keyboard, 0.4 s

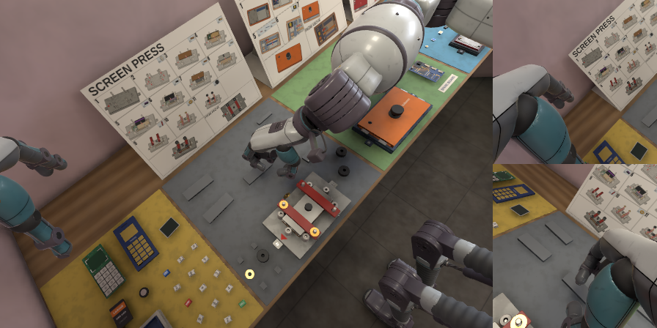R 4 570 285, -1 98 -21, -91 8 41, 16, tips 24 31 133, 26 81 135, 9 54 91. L -314 323 127, 0 100 0, 43 0 -90, 119, tips 21 14 152, 30 -130 154, 6 -130 154. Camera 648, -9 88 47, 99 10 0

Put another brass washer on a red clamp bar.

R> d5 f1 s4 k9 q13 l1 x4 thumb 0 4 0 index 0 1 0 middle 0 0 1
